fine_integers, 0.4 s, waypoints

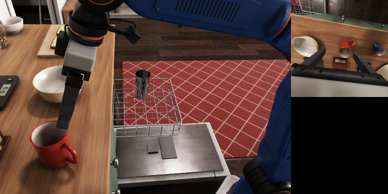R 716 420 1051, 25 24 -94, -72 70 -1, 116. Camera 344 615 1398, 48 -60 -64, -76 -64 4
71579,42044,105067,-10955,25894,1759,11597

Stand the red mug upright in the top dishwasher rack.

71300,46713,104269,-11366,25721,1962,11597
